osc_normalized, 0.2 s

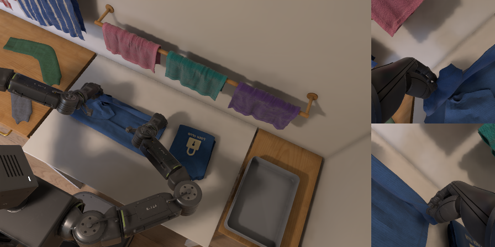R 574 -157 853, 27 0 -96, 96 -1 27, 0, tips 15 37 103, 17 49 106, 4 46 105, -11 40 102, -23 42 92. L 551 128 898, 27 0 -96, -96 0 -27, 0, tips 12 -43 100, 18 -50 105, 2 -49 104, -10 -45 102, -23 -46 91. Base. Camera 107 -426 1999, 41 12 -90, 44 -90 8

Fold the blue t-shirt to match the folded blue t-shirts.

[-0.031, -0.003, -0.019, -0.006, -0.041, 0.013, 1.00, 0.000, 0.000, 0.000, 0.000, 0.000, 0.000, 0.000, 0.000, 0.000, 0.000, 0.000, 0.000, 0.000, 0.000, 0.000, -0.091, 0.005, -0.053, -0.002, -0.035, -0.001, 1.00, 0.000, 0.000, 0.000, 0.000, 0.000, 0.000, 0.000, 0.000, 0.000, 0.000, 0.000, 0.000, 0.000, 0.000, 0.000, 0.000, 0.000, 0.000]
